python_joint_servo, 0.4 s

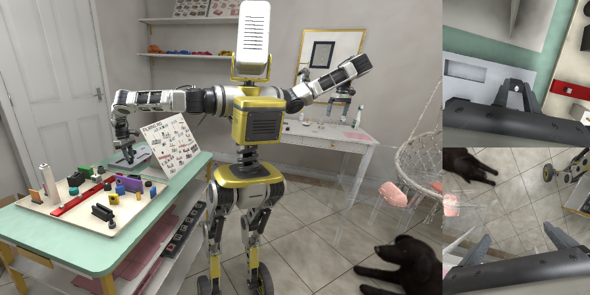R joints 29 129 -54 83 -54 79 143, 192 -649 339, 0 0 -100, 0 100 0, 110. L joints 84 67 -121 57 -61 68 -142, 388 540 61, -11 -18 -98, -85 53 0, 27. Torso joints 442. Base. Camera -738 345 560, 89 -27 -37, -28 -96 4
right.servo_j([0.513, 2.248, -0.942, 1.457, -0.948, 1.372, 2.494])
right.gripper.move(0.110)
left.servo_j([1.458, 1.178, -2.114, 0.989, -1.064, 1.178, -2.475])
left.gripper.move(0.027)
torso.move(0.442)
base.move(0.000, 0.000, 0.000)

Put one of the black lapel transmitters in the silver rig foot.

left.servo_j([1.423, 1.159, -2.108, 0.959, -1.043, 1.161, -2.493])
left.gripper.move(0.000)
